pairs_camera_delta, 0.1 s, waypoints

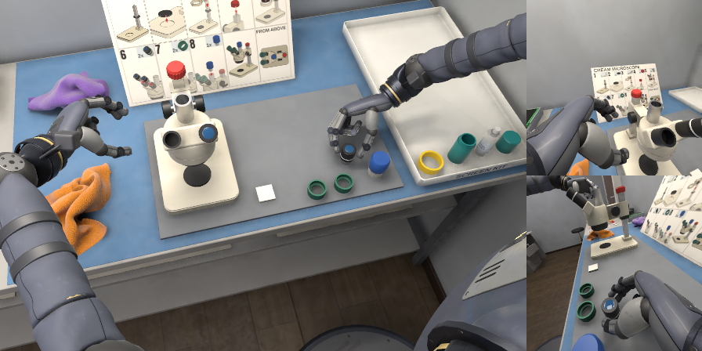R 189 -58 996, -21 96 20, -96 -24 12, 35, tips 15 21 125, 24 72 126, 6 71 126, -10 40 66, -21 39 60. L -246 -77 783, 55 10 83, 24 93 -28, 56, tips 15 -11 124, 24 -82 126, 6 -83 126, -10 -40 66, -21 -39 60. Base. Camera 1671, 2 -52 -86

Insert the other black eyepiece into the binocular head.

R: position x=+0 y=+0 z=+0 grip=-23 thumb thumb_x=+0 thumb_y=+7 thumb_z=+0 index index_x=+0 index_y=-10 index_z=+0 middle middle_x=+0 middle_y=-4 middle_z=+0 ring ring_x=+0 ring_y=+0 ring_z=+0 little little_x=+0 little_y=+1 little_z=-1 | L: position x=+0 y=+0 z=+0 grip=+1 thumb thumb_x=+0 thumb_y=+1 thumb_z=+0 index index_x=+0 index_y=-1 index_z=+0 middle middle_x=+1 middle_y=-1 middle_z=+0 ring ring_x=+0 ring_y=+0 ring_z=-1 little little_x=+0 little_y=-1 little_z=-1 | base forward=+0 left=+0 turn_left=+0.0
